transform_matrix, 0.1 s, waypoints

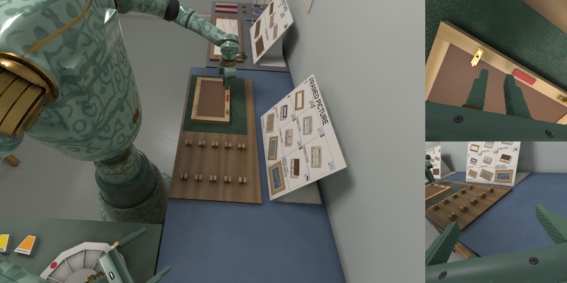R 276 -386 139, 72 67 -18, 68 -73 1, 110. L 448 387 77, 0 0 -100, 32 -95 0, 24. Base. Camera 412 -511 799, -1 60 -80, 100 7 4
right matrix: 0.124 0.681 0.722 0.276 0.129 -0.732 0.669 -0.386 0.984 0.010 -0.179 0.139; gripper: 0.110
left matrix: 0.948 0.318 0.004 0.448 0.318 -0.948 0.004 0.387 0.005 -0.002 -1.000 0.077; gripper: 0.024
base: 0.000 0.000 0.000

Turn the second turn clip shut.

right matrix: 0.124 0.681 0.722 0.276 0.129 -0.732 0.669 -0.386 0.984 0.010 -0.179 0.140
left matrix: 0.581 0.814 0.002 0.455 0.814 -0.581 0.006 0.312 0.006 -0.002 -1.000 0.076
base: 0.000 -0.001 0.000
